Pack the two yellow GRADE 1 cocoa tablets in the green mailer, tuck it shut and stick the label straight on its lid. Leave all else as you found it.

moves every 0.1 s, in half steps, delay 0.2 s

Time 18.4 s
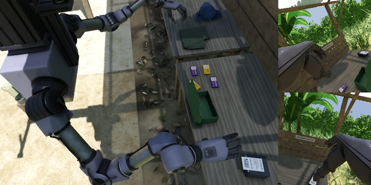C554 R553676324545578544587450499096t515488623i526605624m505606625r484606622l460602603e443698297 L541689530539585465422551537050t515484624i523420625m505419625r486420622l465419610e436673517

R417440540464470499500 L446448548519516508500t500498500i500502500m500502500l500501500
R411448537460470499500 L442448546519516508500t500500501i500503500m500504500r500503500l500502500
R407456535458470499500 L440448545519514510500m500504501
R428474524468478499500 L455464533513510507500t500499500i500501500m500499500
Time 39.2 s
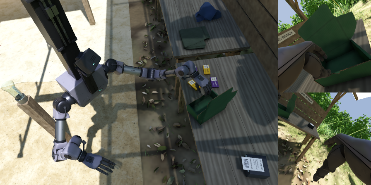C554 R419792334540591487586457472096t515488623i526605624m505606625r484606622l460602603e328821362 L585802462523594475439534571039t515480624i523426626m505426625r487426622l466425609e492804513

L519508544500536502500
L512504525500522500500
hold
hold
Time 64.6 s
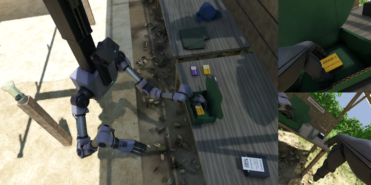C554 R465792357542591495590458489096t515488623i526605624m505606625r484606622l460602603e371821367 L579830443507597475401504489065t515494625i524414625m505414625r486413622l464413609e483816484

L500412502
L501406508i500499500m500499500
L497424536500502502500
L491446563t500501500i500499500m500498500r500499500l500499500
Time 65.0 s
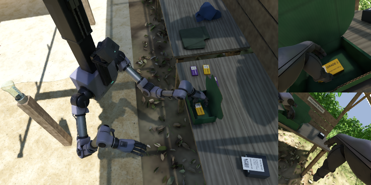C554 R465792357542591495590457489096t515488623i526605624m505606625r484606622l460602603e371821367 L579815444507596475401504489065t515494625i524414625m505413625r486413622l464413609e487810482

L487466589498504500500i500499500
L486476601498506500500t500502500i500498500r500498500
L485482607498506502500m500499500l500499500
L488482605498506502500t500502500i500498500m500498500r500498500
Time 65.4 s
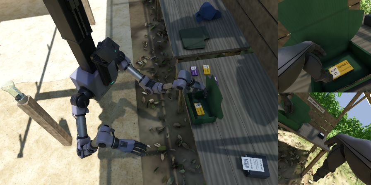C554 R465792357542591495590458489096t515488623i526605624m505606625r484606622l460602603e371821367 L577806458506596473400504491067t515494625i524412625m505412625r486412622l463412609e490811488

L494484604l500499500
L498486602498504500500t500502500m500498500r500498500l500499500
L506492599498506500500t500501500i500499500
L514496597
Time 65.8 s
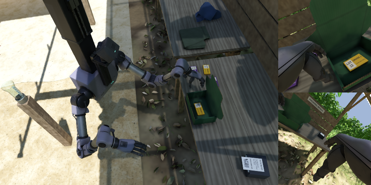C554 R465792357542591495590457489096t515488623i526605624m505606625r484606622l460602603e371821367 L575803479505596472400504494071t515496625i524410625m505410625r485410622l463411609e495817506

L523500594498504502500
L529504591496504502500
L539510591498506500500
L547514590498504500500
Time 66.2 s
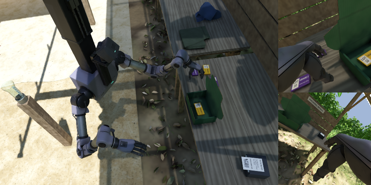C554 R465792357542590495590457489096t515488623i526605624m505606625r484606622l460602603e371821367 L578802499504595470400503498072t515497625i524410625m505409625r485409622l463411609e499816531

L555516585496504500500
L560520583496504500500
L564522583498504498500
L566524583498504498500
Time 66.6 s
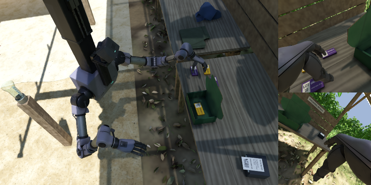C554 R465792357542590495590457489096t515488623i526605624m505606625r484606622l460602603e371821367 L589805518502595468400503502072t515497625i524410625m505409625r485409622l463411609e499809551

L564524581498504498500
L564524579498504498500
L560522573
L555520565500502498500
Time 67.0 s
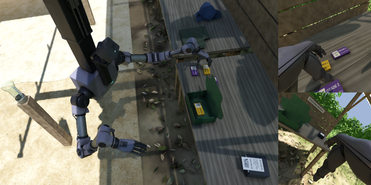C554 R465792357542591495590457489096t515488623i526605624m505606625r484606622l460602603e371821367 L602810535501594466400503505072t515497625i524410625m505409625r485409622l463411609e502801556

L542516549500504500500
L522510526
L508504505
hold
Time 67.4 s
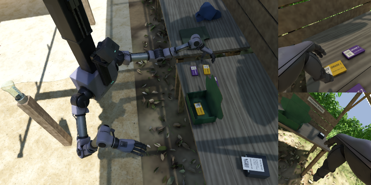C554 R465792357542590495590457489096t515488623i526605624m505606625r484606622l460602603e371821367 L612813548500593464400503508073t515497625i524410625m505409625r485409622l463411609e510787550

hold
L503526486508500499500
L504552478514500497500
L502564478514498499500
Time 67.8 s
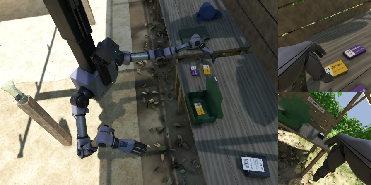C554 R465792357542591495590457489096t515488623i526605624m505606625r484606622l460602603e371821367 L613815548501594467400503508073t515497625i524410625m505409625r485409622l463411609e510786549

L499556486508498499500
L502550494504500500500
L502542500
L502528500
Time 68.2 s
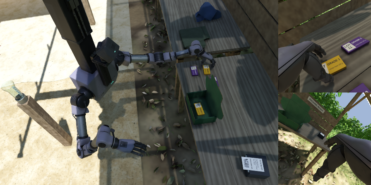C554 R465792357542591495590458489096t515488623i526605624m505606625r484606622l460602603e371821367 L613827544502596474400504507073t515497625i524410625m505409625r485409622l463411609e509792547

hold
hold
Lt500499500i500502500m500502500r500502500l500501500
L498502500500500500500t500496500i499506500m500505500r500505500l501505500
Lt500493500i499509500m500508500r501509500l501507500
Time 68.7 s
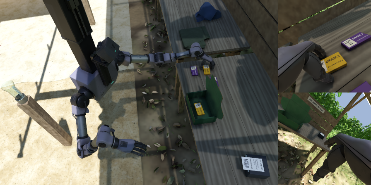C554 R465792357542591495590458489096t515488623i526605624m505606625r484606622l460602603e371821367 L613831545501597474400504508073t515497625i524410625m505409625r485409622l463411609e509793546

Lt500490500i499510500m500510500r501511500l501507499
Lt500490500i499510500m500511500r501512500l501505498
Lt500496500i500505500m500505500r501510500l501506499
Lt500504500i500501500m500505500r500505500l501503500
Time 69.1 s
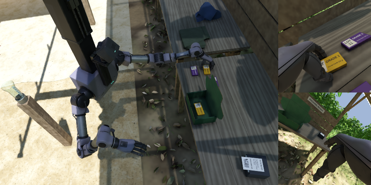C554 R465792357542591495590458489096t515488623i526605624m505606625r484606622l460602603e371821367 L613831545502597474400504508054t515489625i523420625m505419626r486418621l465421610e508794546

Lt500498500i500501500m500501500r500504500l501504500
Lt501491499i500504499m500502499r500499500
Lt501486498i500506499m500502499r500501500
Li500506499m500503499r500502500
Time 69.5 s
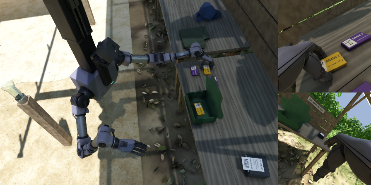C554 R465792357542591495590457489096t515488623i526605624m505606625r484606622l460602603e371821367 L613831545502597474400504508050t515489625i523423625m505424626r487424622l466426609e508794546

Lt500487498i499508499m500506499l500502500
Li499509499
hold
Lt501487499i499508499
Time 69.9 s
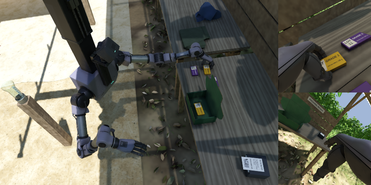C554 R465792357542591495590457489096t515488623i526605624m505606625r484606622l460602603e371821367 L613831545502597474400504508048t515487624i523424625m505424625r487424621l467429609e508794546

L498496500
L498472498
L496444496
L486432479
L471436460498498500500
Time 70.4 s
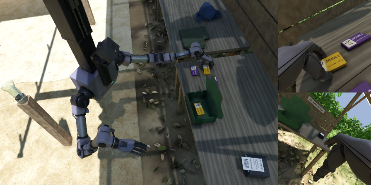C554 R465792357542591495590458489096t515488623i526605624m505606625r484606622l460602603e371821367 L612829544501597474400503508048t514487624i523425625m505425625r487424622l467429609e508794546

L453448440498496500500
L441452429498494500500
L438452421496496502500
L440452423496496502500
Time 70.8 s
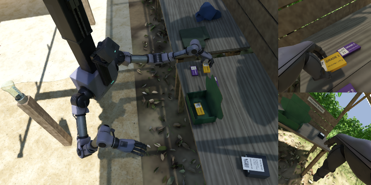C554 R465792357542591495590458489096t515488623i526605624m505606625r484606622l460602603e371821367 L607816537502596474400504506048t514487624i523425625m505425625r487425622l467429609e505799549

L442450423496496502500
L442452421496496502500
L446458419498496502500
L451462414498496500500
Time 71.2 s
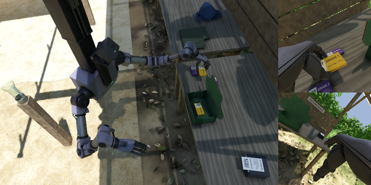C554 R465792357542591495590458489096t515488623i526605624m505606625r484606622l460602603e371821367 L594806521503596472400504502048t514487624i523425625m505425625r487425622l467429609e501807549

L459470414496496500500
L465478411496496502500
L469484407498496502500
L476492404498496500500
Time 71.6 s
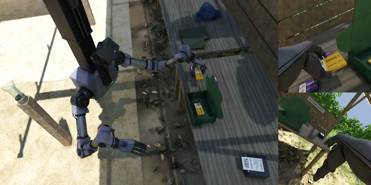C554 R465792357542591495590458489096t515488623i526605624m505606625r484606622l460602603e371821367 L583798502505595470400504498048t515487624i523425625m505425625r487425622l467429609e501812531

L484500402498496500500
L490508403498496502500
L496514397498496500500
L502520396498496500500
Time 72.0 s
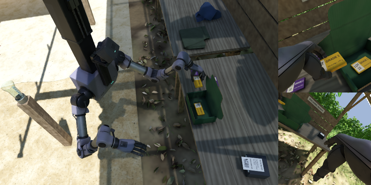C554 R465792357542591495590458489096t515488623i526605624m505606625r484606622l460602603e371821367 L579797484505595469400504495048t514487624i523425625m505425625r487425622l467429609e500813514

L504524394498496500500
L504524396498496500500
L504526394496496500500
L504524400496496500500
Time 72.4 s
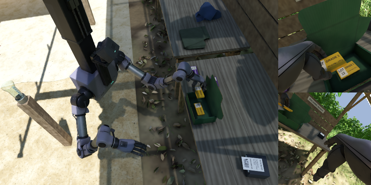C554 R465792357542591495590458489096t515488623i526605624m505606625r484606622l460602603e371821367 L578801463506595468400503492048t515487624i523425625m505425625r487425622l467429609e494811495

L503514438
L502504478t502486498i500506499m500504499r500503499
hold
L500500504
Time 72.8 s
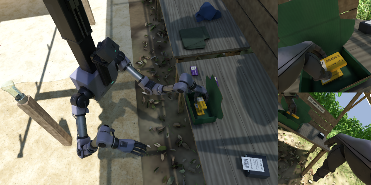C554 R465792356542591495590458489096t515488623i526605624m505606625r484606622l460602603e371821367 L579805443506594466401503489048t515487624i523425625m505425625r487425622l467429609e489807482

L500504500502500500500
L500528498510500501500
L500554498516498501500
L500574498512498501500
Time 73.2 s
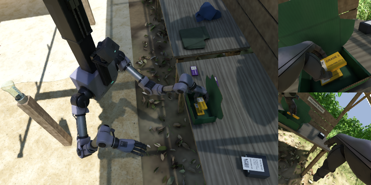C554 R465792357542591495590458489096t515488623i526605624m505606625r484606622l460602603e371821367 L579806443507594467401503489048t516487624i523424625m505425625r487425621l467429609e489807482

L500582500506500500500
L500570502
L500550502t500489499i500505499m500503499r500501500
L500524500t500496500i500502500m500501500
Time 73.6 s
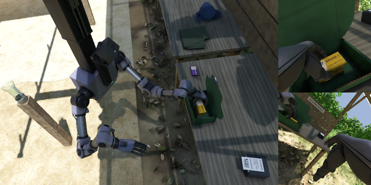C554 R465792357542591495590458489096t515488623i526605624m505606625r484606622l460602603e371821367 L579822443506597475401503489048t516487624i523424625m505425625r487425621l467429609e485813483

L500508500t500501500i500499500m500499500r500499500
Ll500499500
Li500499500m500499500r500499500l500498500
Lt500501500i500499500m500499500r500499500
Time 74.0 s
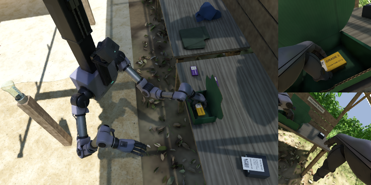C554 R465792357542591495590458489096t515488623i526605624m505606625r484606622l460602603e371821367 L579826443506597475401504489050t515488624i523424625m505424625r487425621l467429609e484815483

Lt500503500i500497500m500497500r500497500l499496500
Lt500506500i501493500m500492500r499492500l498492500
Li501492500m500491500r499491500l497488500
Lt500502500r499493500l498493501
hold
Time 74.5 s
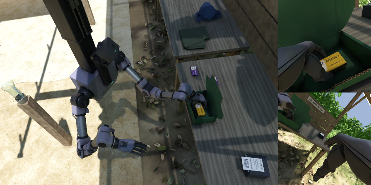C554 R465792357542591495590458489096t515488623i526605624m505606625r484606622l460602603e371821367 L579826443506597475401504489057t515492624i524420625m505420625r486421621l466424609e484815483

Lt500499500l499497500
hold
hold
R528490502498498498500t500502500i500499500r500498500l500499501 L500468500
R558480505494496496500t500508502i500496501m500498500r500496500l501498501 L500434498
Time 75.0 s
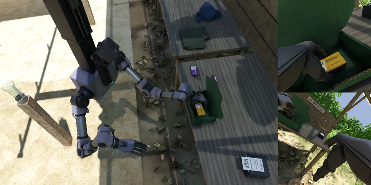C554 R465792357542591495590458489096t515488623i526605624m505606625r484606622l460602603e371821367 L579826443506597475401504489065t515493624i524414625m505413625r486414621l464413610e484815483

R578474508494496494500t500502501i500498501m500497500r500497500 L504412498500504496500
R576474508494496494500t500507502i500496501m500498500r500497500l501498501 L502416498500508494500t500499500l500501500
R568476507494496494500t500510502i500494501m500498500 L491442491501516488500
R568476507493496493500t500502500i500497500m500497500r500498500l500501500 L483464485501526482500m500501500
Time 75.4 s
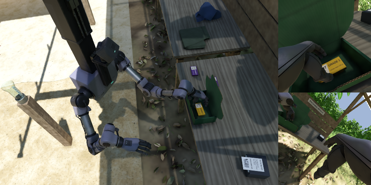C554 R475788357545589493589455492096t515493624i526603625m505605625r484603622l461600604e392826376 L579815443507596475401505490065t515493624i524414625m505413625r486414621l464413610e486810482

R570478508493496493500t500497499i500501500m500499500r500498500l500499501 L483478485502530478500
R572476508494496494500t500502500i500498500m500498500r500496500l501496502 L487478485502532476500
R570476506494496494500t500499499i500499500r500499500l500499500 L487480485502532476500
R570474506493496493500t500502499i500497499m500495500r500497500l500499501 L485480483502532476500i500501500r500501500
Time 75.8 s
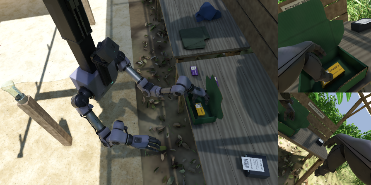C554 R490783359549587491587450497089t515497625i525599626m505602625r484600622l461600604e415823387 L577805441515595474402517506064t515493624i524414625m505414625r486414621l464414610e485811481

R570476506493496493500t500500499i500498499m500495500r500497500l500499500 L485480485502530476500
R570476508495496492500t500503500i500496500m500495500r500495500 L487478485500530476500t500499500l500501500
R572476506495496492500t500505500m500499500l501497502 L487478485500532476500
R570476506494496494500t500512501i500494501m500498500r500496500l501495502 L487478487502532478500i500501500
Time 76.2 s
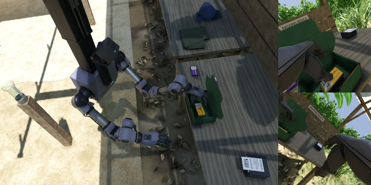C554 R505778360553584489585447502084t515498624i525596625m505598625r485597622l461597606e428817394 L575801437525592471410533528063t515493624i524415625m505414625r486414621l464414610e482815482

R568476505494496494500t500501500i500499500r500499500 L487478487502530478500m500501500
R570474506494496494500t500501500i500497500m500495500r500497500l501496502 L487480485502530476500
R570476506495496492500m500495500 L487480485500530476500
R570476506495496492500t500506500m500499500r500496500l501497501 L487480487500532478500t499499500r500501500
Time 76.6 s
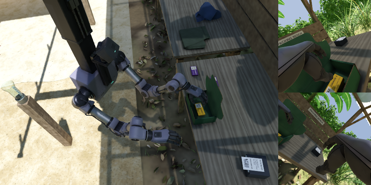C554 R520773361557581488582443507072t515506625i524591626m505595625r485592622l463592608e437809399 L572796434534588466426547548062t516492624i524415625m505414625r486414621l464415610e482818484

R570478508493496491500t501519499i499492500m500497500 L487480487502532478500
R568476505493496493500t500501500i500499500m500497500r500498500l501497500 L487480487502530478500l500501500
R570476506494496494500t500496500i500498500m500495500r500497500 L487478485502530476500t500499500m500501500
R570474504495496492500t499494500i500499500m500494500r500496500l501497500 L487478485500532476500m500501500
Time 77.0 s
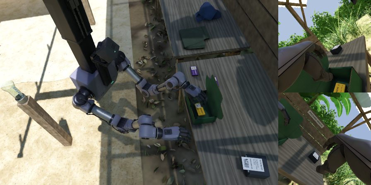C554 R535768362562578487579439512063t515511625i524588626m505591625r485589622l463588609e443800401 L570791431540582458447557563061t515491624i524415625m505415625r486415621l464415610e483819487

R570476506495496492500m500496500 L489478487500532478500i500501500
R564478505494496494500 L491480489502528478500
R542486503 L493488491501518486500
hold
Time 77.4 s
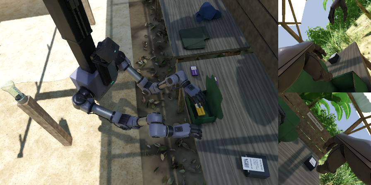C554 R550763363566574486575437517060t515509625i524585626m505585625r486585622l464585609e448789402 L567787427543575450473564572060t515491624i524416625m505416625r486415621l464416610e486819491

hold
hold
B500500501
L502498500 B501496507
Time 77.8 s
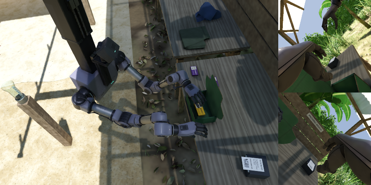C554 R555761364567573486574436519060t515510624i524584626m505584625r486585622l464584609e449784402 L566785426544573447483565574060t515491624i524416625m505416625r486415621l464416610e487818493

B504488518
B507479531
B511470544
B513463555
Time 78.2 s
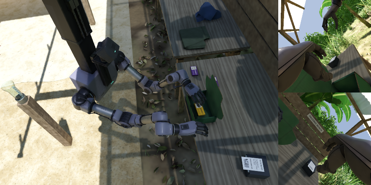C554 R557761366567573487574436520060t515510624i524584626m505584625r486585622l464584609e451784402 L567785429545573448481565574060t515491624i524416625m505416625r486415621l464416610e486818493

B516457565
B518453573
B519450577
R502498500500500498500 B520449579
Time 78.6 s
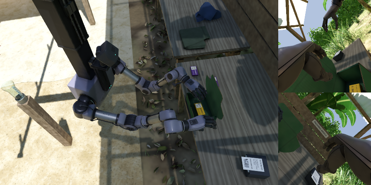C554 R573761379568573499569436533060t515510624i524584626m505584625r486585622l464584609e463784395 L571785443553573456469565569060t515491624i524416625m505416625r486415621l464416610e480818492

B520450578
B519451576
B517454571
B516458564
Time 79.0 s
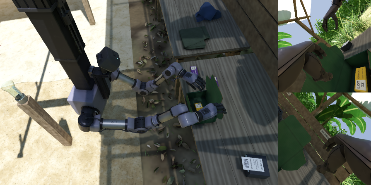C554 R588761398567573513561435546060t515510624i524584626m505584625r486585622l464584609e475784392 L573785459561573468455565562060t515491624i524416625m505416625r486415621l464416610e475818490

B514464555
B511471545
B507479533
B504487520
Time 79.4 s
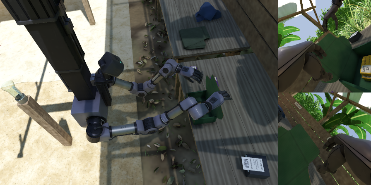C554 R598761418564573525551435557060t515510624i524584626m505584625r486585622l464584609e489784390 L572785475566573480444565552060t515491624i524416625m505416625r486415621l464416610e469818487

hold
hold
hold
hold
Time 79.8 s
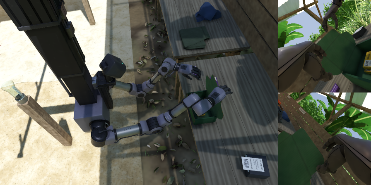C554 R600761425562573530547435560060t515510624i524584626m505584625r486585622l464584609e493784391 L571785481567573485441565548060t515491624i524416625m505416625r486415621l464416610e468818485

hold
L519464485
L540430473
L551410466
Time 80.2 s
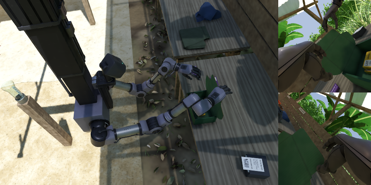C554 R600761425562572530547435560060t515510624i524584626m505584625r486585622l464584609e493784391 L571785481567573484441565548060t515491624i524416625m505416625r486415621l464416610e468818485

L553412464
L553428460
L560444455
L572466448
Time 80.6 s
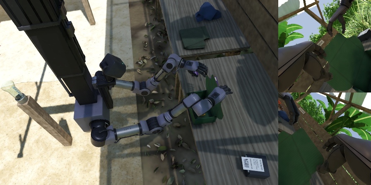C554 R601761425562572530547435560060t515510624i524584626m505584625r486585622l464584609e493784391 L582767474567573484441565548060t515491624i524416625m505416625r486415621l464416610e480799479

L574484448
L551496464
hold
hold
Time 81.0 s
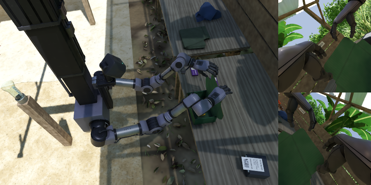C554 R600761425562572530547435560060t515510624i524584626m505584625r486585622l464584609e493784391 L594761465566573484441564548060t515491624i524416625m505416625r486415621l464416610e484786474

hold
R503510508 L504520502
R505522516 L508538505500502500500
R505532514500502500500 L509550507
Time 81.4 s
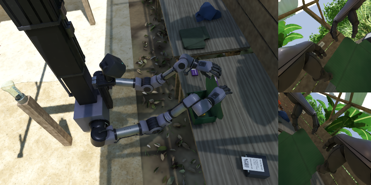C554 R600761425562572530547435560060t515510624i524584626m505584625r486585622l464584609e493784391 L597761463567573485441565548060t515491624i524416625m505416625r486415621l464416610e484785473

R506532506 L506546504500502498500
R506534502 L498532500503508490500
R504534500500498500500 L488516497506516480500
R496524500499490490500 L482506497506520476500
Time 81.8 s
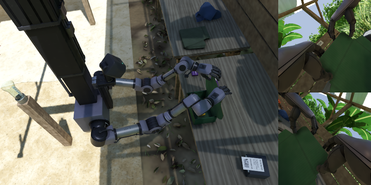C554 R601766428562572529547435560060t515510624i524584626m505584625r486585622l464584609e492787392 L598769464567572484442565549060t515491624i524416625m505416625r486415621l464416610e483788474

R488514499498484480500 L480508498508522475500
R482508499498480476500 L476510496510520471500
R480506498498480474500 L472512494513518469500
R476508498496480470500 L470514494513518469500
